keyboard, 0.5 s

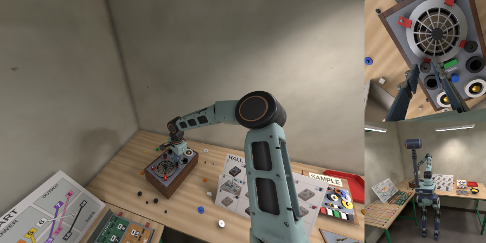R -28 621 465, 0 100 0, -66 0 75, 33. Base. Head 17 35. Camera 1575, 0 57 82, 100 0 0

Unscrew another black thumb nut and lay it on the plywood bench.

> r1 e58
